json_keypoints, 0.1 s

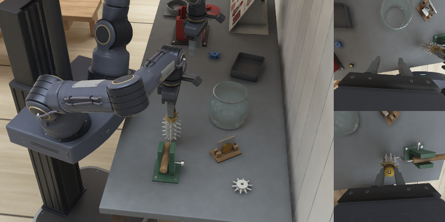R 354 62 172, 0 0 -100, 25 -97 0, 27. L 345 298 277, 0 0 -100, 0 -100 0, 52. Base. Camera 855 -1061 1250, -31 68 -66, 91 41 -1
{"right": {"points": [354.0, 61.7, 292.3, 347.9, 84.4, 172.3, 359.6, 39.0, 172.3]}, "left": {"points": [344.3, 298.6, 397.1, 344.5, 262.3, 277.2, 344.6, 334.3, 277.0]}, "base": [0.0, 0.0, 0.000]}

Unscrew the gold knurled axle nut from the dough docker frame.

{"right": {"points": [354.7, 61.6, 291.5, 343.4, 74.4, 171.5, 365.2, 48.5, 171.5]}, "left": {"points": [344.4, 298.5, 397.1, 344.6, 262.4, 277.2, 344.7, 334.3, 277.1]}}
